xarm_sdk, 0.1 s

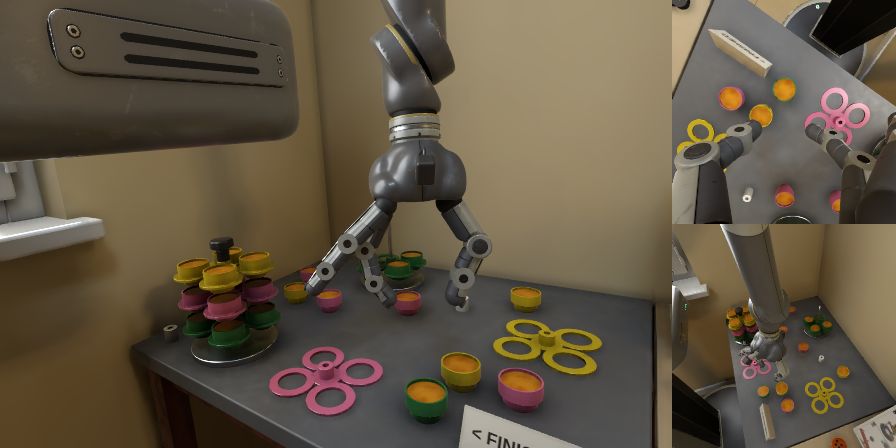R 356 -70 135, -14 -7 -99, -49 87 1, 56, tips 0 -41 176, 30 124 157, 0 39 178, -30 125 157. Camera -59 -277 324, 76 61 -22, 61 -79 -8
arm.set_servo_cartesian([356.0, -69.7, 135.2, 179.7, -9.3, -150.8])
arm.set_gripper_position(315)
arm.move_thumb(0.0, -40.9, 175.6)
arm.move_index(30.3, 124.5, 156.8)
arm.move_middle(0.0, 38.7, 178.0)
arm.move_ring(-30.3, 124.8, 156.8)

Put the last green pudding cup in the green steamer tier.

arm.set_servo_cartesian([328.4, -85.0, 96.2, 179.8, -10.0, -146.8])
arm.set_gripper_position(316)
arm.move_thumb(0.0, -41.6, 175.7)
arm.move_middle(0.0, 38.5, 177.9)
arm.move_ring(-30.3, 124.7, 157.5)
